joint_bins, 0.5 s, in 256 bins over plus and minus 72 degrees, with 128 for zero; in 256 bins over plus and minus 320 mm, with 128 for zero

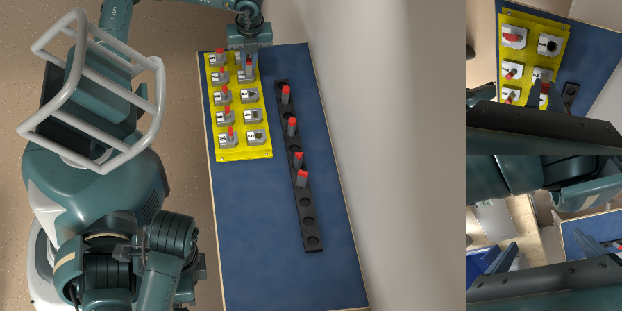R joints 170 76 -110 134 -33 115 -111, 180 -281 304, 0 0 -100, 0 100 0, 110. L joints 108 85 -111 103 -89 87 107, 387 464 58, 0 0 -100, 100 -1 0, 15. Torso joints 372. Base. Camera 218 -812 1429, 6 58 -81, 99 -11 -1

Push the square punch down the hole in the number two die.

128 128 128 128 128 128 128 255 124 128 126 128 126 122 128 17 128 128 128 128
